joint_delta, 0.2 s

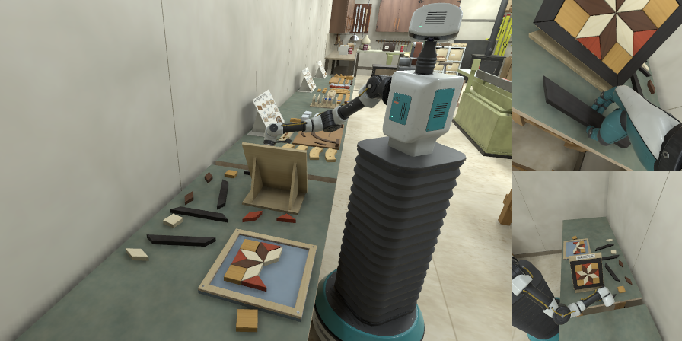R joints 8 49 72 83 -71 -72, 396 -486 21, 0 0 -100, 64 77 0, 30, tips 15 24 124, 24 69 125, 6 69 125, -10 40 60, -21 40 54. Torso joints 418. Base. Camera 1004 859 745, -33 -84 -43, -93 36 1

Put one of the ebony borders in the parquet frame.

R487521531515501524485t501514497i499493499m500493498r500501498l500500499 B500500500
